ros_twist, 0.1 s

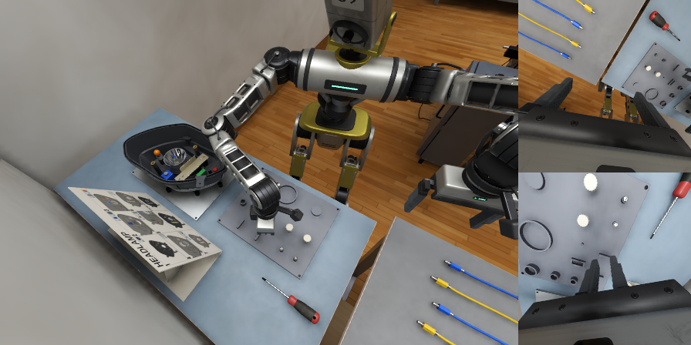R 498 -127 123, -1 -1 -100, 97 26 -1, 20. L 459 240 366, 0 0 -100, 0 -100 0, 110. Base. Camera 763 -15 836, -52 -23 -82, -32 94 -7

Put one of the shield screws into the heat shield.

right_twist: {linear: {x: 0.065, y: 0.152, z: -0.152}, angular: {x: 0.03, y: -0.01, z: -0.19}}
right_gripper: {position: 0.020}
left_twist: {linear: {x: 0.000, y: 0.000, z: 0.000}, angular: {x: 0.00, y: 0.00, z: 0.00}}
left_gripper: {position: 0.110}
cmd_vel: {linear: {x: 0.000, y: 0.000}, angular: {z: 0.00}}
